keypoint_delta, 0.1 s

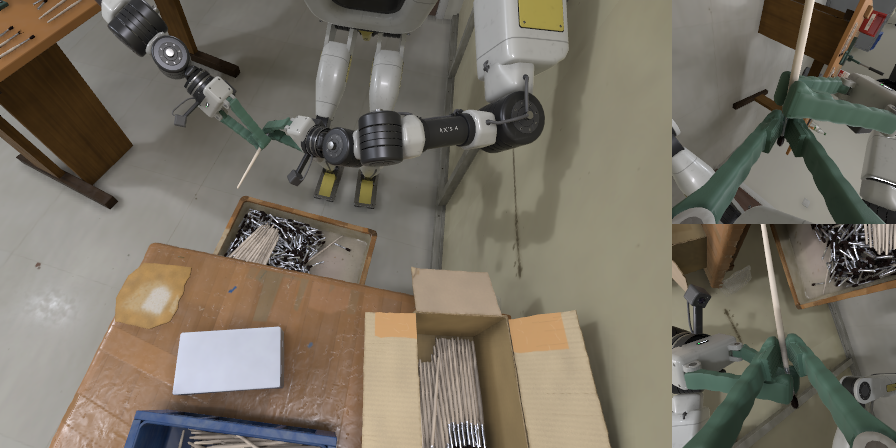R -162 647 553, 70 59 -40, -50 80 32, 6. L -142 642 586, -70 43 56, -48 -88 8, 3. Camera 739, 2 89 46, 100 -2 0

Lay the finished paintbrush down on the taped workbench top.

R501500501498503501503495496 L500500498501504499497496499
